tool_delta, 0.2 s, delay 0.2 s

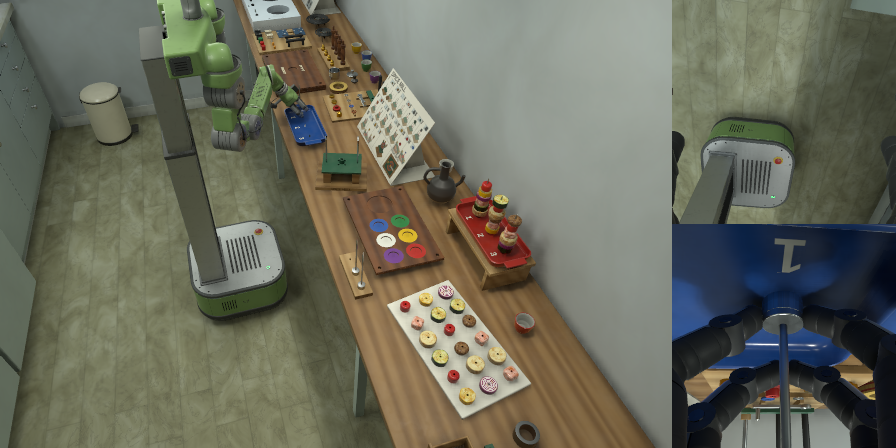R -150 1256 1976, 53 82 23, -38 -1 92, 19, tips 19 -18 146, 18 17 146, -18 6 143, -18 -6 143. L -631 1208 2401, 0 100 0, 92 0 38, 126, tips 18 74 147, 18 -74 147, -18 -74 147, -18 74 147. Base. Camera 2141, 0 71 70, 100 0 0

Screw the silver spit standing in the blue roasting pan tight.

R499498501509500511482t499537477i500452467m500465473r500535473 L500500500 B500500500
